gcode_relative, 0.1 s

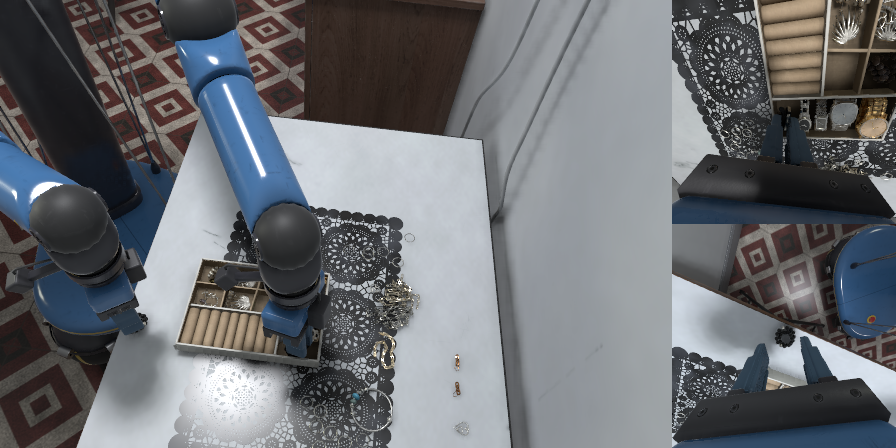R 524 -120 57, 0 0 -100, -99 17 0, 46. L 712 49 44, 16 -4 -99, -48 87 -12, 11. Camera 944 -126 745, -42 41 -81, 63 77 6

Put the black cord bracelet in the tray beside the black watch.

T2 G91 G1 X-0.3 Y-0.2 Z-0.4 A0.2 B-0.2 C0.1 S21.7
